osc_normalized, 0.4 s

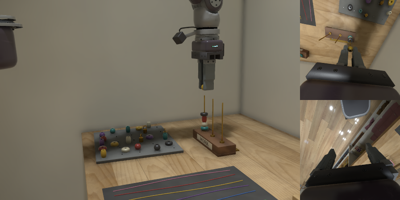R 326 -126 221, 0 0 -100, 0 100 0, 94. L 349 617 160, 0 -1 -100, -70 71 0, 17. Base. Camera 590 -124 291, -49 85 -21, 87 49 -4

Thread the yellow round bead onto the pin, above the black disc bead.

[0.000, 0.000, 0.000, 0.000, 0.000, 0.000, -1.00, 0.003, 0.004, -0.103, 0.000, 0.000, 0.000, 0.71, 0.000, 0.000, 0.000]
